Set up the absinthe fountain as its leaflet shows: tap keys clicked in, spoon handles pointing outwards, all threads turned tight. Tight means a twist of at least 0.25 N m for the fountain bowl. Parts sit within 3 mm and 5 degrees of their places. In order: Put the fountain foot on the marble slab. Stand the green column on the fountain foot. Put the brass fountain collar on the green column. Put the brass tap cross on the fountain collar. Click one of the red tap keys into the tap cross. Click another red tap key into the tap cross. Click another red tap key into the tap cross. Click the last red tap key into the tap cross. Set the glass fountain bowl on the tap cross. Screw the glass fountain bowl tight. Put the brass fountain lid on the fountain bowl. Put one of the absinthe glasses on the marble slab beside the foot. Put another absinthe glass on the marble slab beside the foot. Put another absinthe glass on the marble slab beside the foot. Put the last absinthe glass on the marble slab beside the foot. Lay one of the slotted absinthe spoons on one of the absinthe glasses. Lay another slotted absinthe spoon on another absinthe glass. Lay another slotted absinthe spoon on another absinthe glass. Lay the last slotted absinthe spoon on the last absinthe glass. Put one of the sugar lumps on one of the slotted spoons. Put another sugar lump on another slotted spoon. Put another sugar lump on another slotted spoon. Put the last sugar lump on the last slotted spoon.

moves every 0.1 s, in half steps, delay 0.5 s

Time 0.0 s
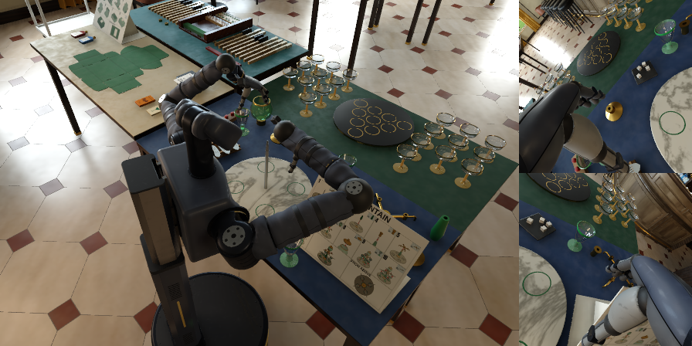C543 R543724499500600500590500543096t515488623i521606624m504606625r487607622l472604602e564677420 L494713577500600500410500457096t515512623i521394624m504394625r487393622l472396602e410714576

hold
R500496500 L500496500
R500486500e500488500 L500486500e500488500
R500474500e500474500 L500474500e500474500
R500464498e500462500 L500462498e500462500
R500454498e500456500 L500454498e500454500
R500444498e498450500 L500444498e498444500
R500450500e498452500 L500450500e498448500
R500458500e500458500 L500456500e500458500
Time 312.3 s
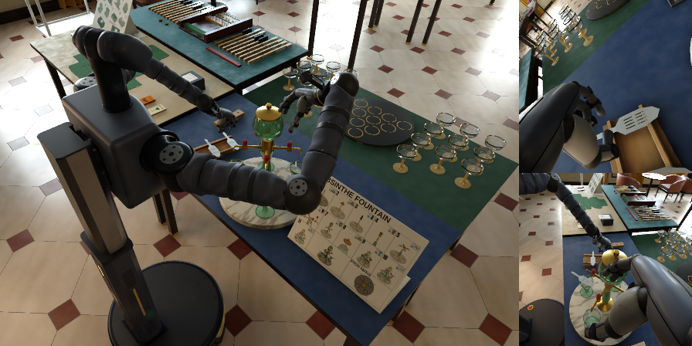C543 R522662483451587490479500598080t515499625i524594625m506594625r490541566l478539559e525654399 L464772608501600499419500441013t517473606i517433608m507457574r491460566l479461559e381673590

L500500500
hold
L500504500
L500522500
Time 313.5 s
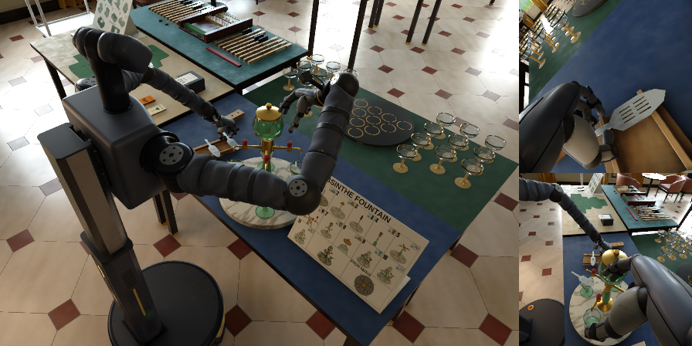C543 R522662483451587490479500598080t515499625i524594625m506594625r490541566l478539559e525654399 L464787612499600500415499447013t517473606i517433608m507457574r491460566l479461559e386685587

Lt500497500i500505500
Lt500496500i501505500
Lt500501500i500501499
Lt501499499i501502498m500500499
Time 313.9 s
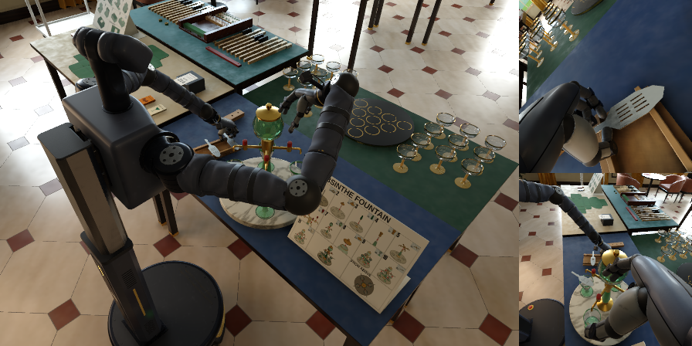C543 R522661483451587490479500598080t515499625i524594625m506594625r490541566l478539559e525654399 L464789612500600500415500447005t517468606i518439608m507457574r491460566l479461559e386686586

Lt501497498i501503497m500500497r500500497l501500497
hold
Lt500497499i500503499m500500497r500500497
L500492500t500499500i500502500m500500497r500500497l500500498
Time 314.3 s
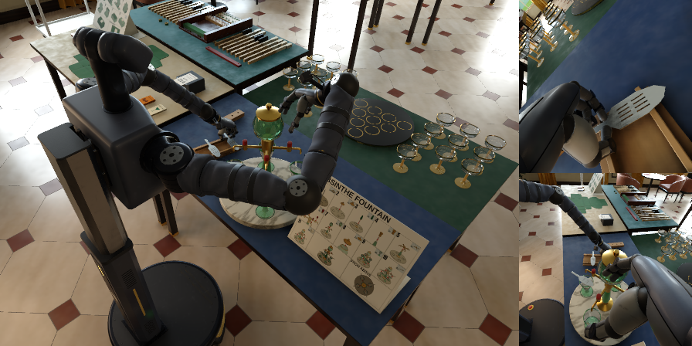C543 R522662483451587490479500598080t515499625i524594625m506594625r490541566l478539559e525654399 L464789612500600500415500447000t517466607i518444609m507457574r491460566l479461559e386686586

L500482500r499499498l500499498
L500468500m500499498
L500460498r499498499
L500470500
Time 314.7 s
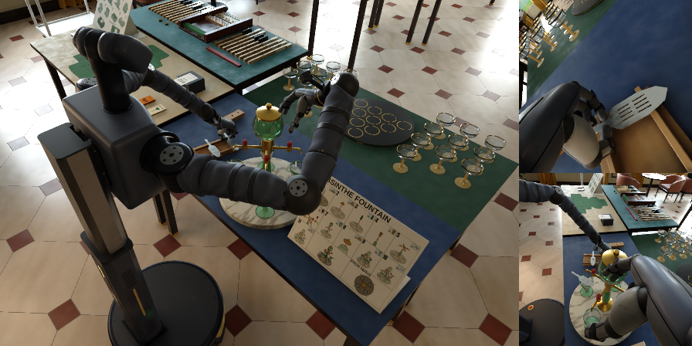C543 R522662483451587490479500598080t515499625i524594625m506594625r490541566l478539559e525654399 L464788612500600500415500447000t518465606i519445607m507457571r491460563l479461557e386686586

hold
hold
L500500500
L500494500
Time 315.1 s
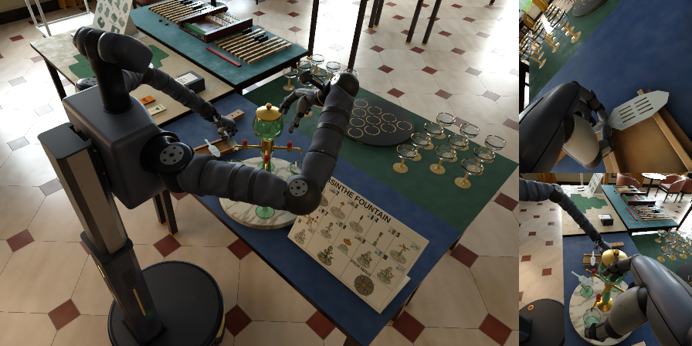C543 R522662483451587490479500598080t515499625i524594625m506594625r490541566l478539559e525654399 L464785612500600500415500447000t518465606i519445608m507457568r490460561l479460555e385683587

L504470496500504500500
L509442493500508500500
L515412490500514498500e483444512
L519390486500518498500e473436511
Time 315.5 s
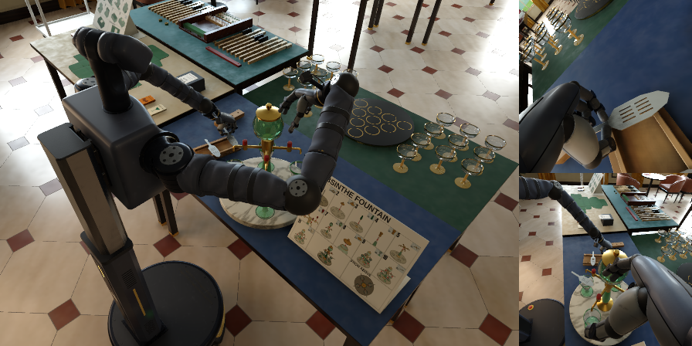C543 R522662483451587490479500598080t515499625i524594625m506594625r490541566l478539559e525654399 L464781612500600500415500447000t518465606i519445608m507456568r490458560l479460555e384681588

L520378484500520500500e473444509
Re500502500 L520380484498520500500t500498499e474446505
L517400486498516500500i500502499m500500499e484454502
L513424491498512500500t500497498i500503498r500500499l500499499e494466501
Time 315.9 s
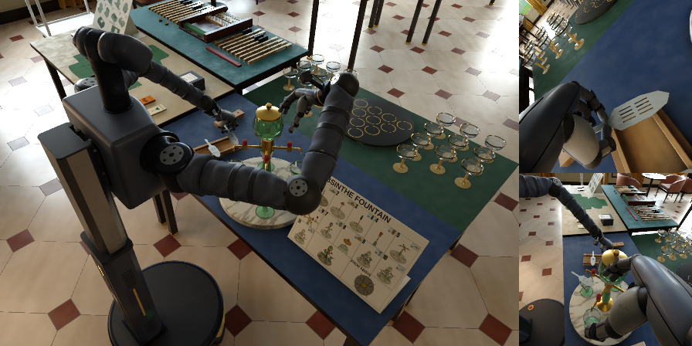C543 R522662483451587490479500598080t515499625i524594625m506594625r490541566l478539559e525654399 L466773611500600500413500451000t518465606i519445608m507456568r490458560l479460555e381673590

L508460495i500502499m500500498r500500498e498482500
L502488500500502500500t500499499m500500499r500500499
L500502500m500500501
Lr500500501l501501501
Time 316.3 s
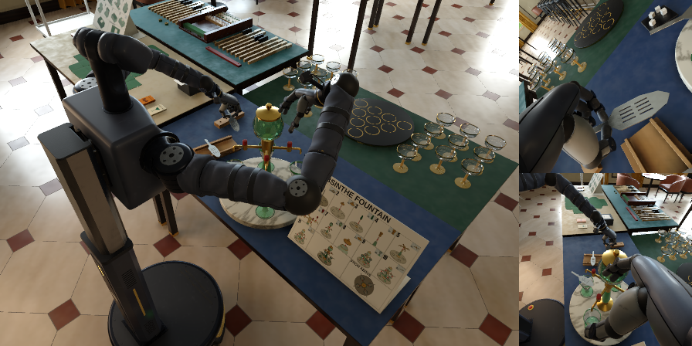C543 R522661483451587490479500598080t515499625i524594625m506594625r490541566l478539559e525654400 L469750609501600500408501462000t518465606i519445608m507456568r490458560l479460555e377663591

B501500499
B507500491
B517500476
L506502499 B529499459
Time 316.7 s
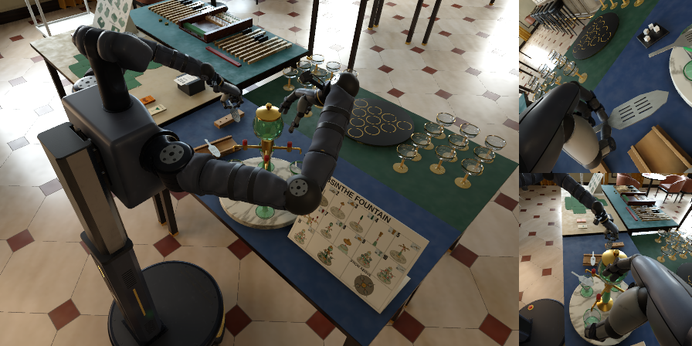C543 R522662483451587490479500598080t515499625i524594625m506594625r490541566l478539559e525654399 L471740607501600500406500467000t518465606i519445608m507456566r490459559l478459554e376658591

R512504501 B539498447
B546498440
L506502499 B548498437
B546498437
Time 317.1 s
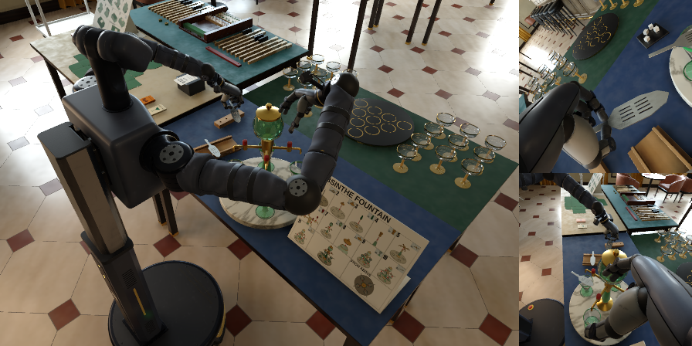C543 R522661482451587490480500598080t515499625i524594625m506594625r490541566l478539559e525654399 L473740607501600500405501468000t518465606i519445608m507456567r490459560l479460555e378659592

R494498497 B541498443
B533499455
B521499470
R494498503 L494496503 B509500487
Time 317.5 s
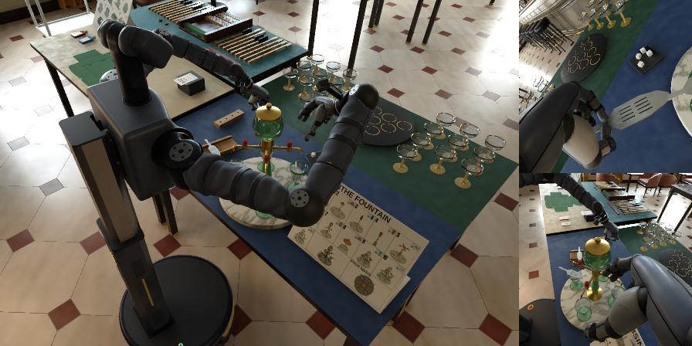C543 R537661473450587498495500600080t515499625i524594625m506594625r490541566l478539559e526654389 L508740604501600499401501483000t518465606i519445608m507456567r490459560l479460555e411659604

L490496503
hold
L494498501
hold
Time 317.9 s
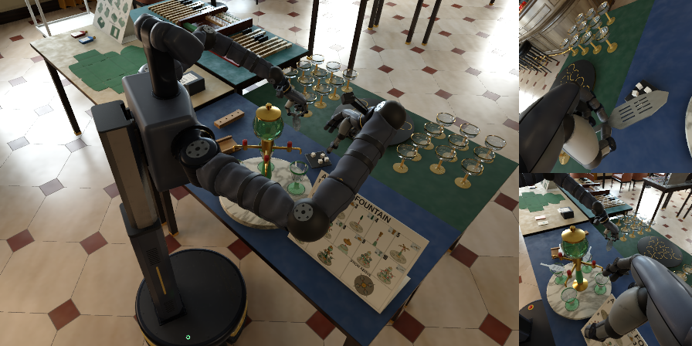C543 R552662460450586506512500599080t515499625i524594625m506594625r490541566l478539559e527654380 L545740594500600499400500500000t518465606i519445608m507456567r490459560l479460555e449659610

hold
hold
hold
hold
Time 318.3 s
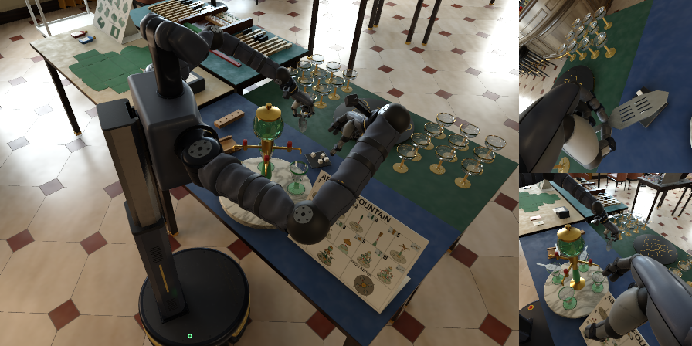C543 R553661459451587507514500599080t515499625i524594625m506594625r490541566l478539559e527654379 L549740593501600499400501502000t518465606i519445608m507456567r490459560l479460555e454659611

hold
L503494475498514500500
L504486447498530498500
L506480421496546498500
